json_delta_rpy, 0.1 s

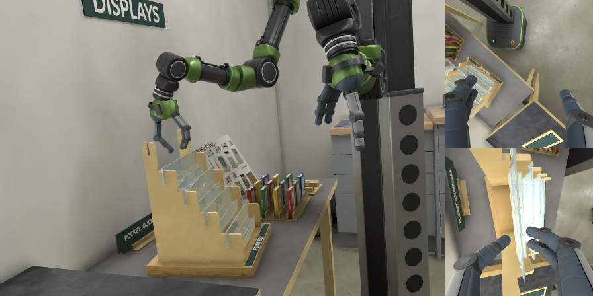R 582 18 335, -20 12 -97, -87 43 23, 25, tips 0 -22 145, 12 20 146, -12 21 146. L 281 463 385, 0 -26 -97, 0 97 -26, 126, tips 0 75 145, 12 -74 147, -12 -74 147. Base. Camera 666 1210 504, -18 -97 -16, -97 20 -11

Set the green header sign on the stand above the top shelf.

{"right": {"position": {"x": 10.3, "y": -21.2, "z": -0.9}, "rotation": {"roll": 0.7, "pitch": -0.8, "yaw": -0.2}, "grip": 0.22}}
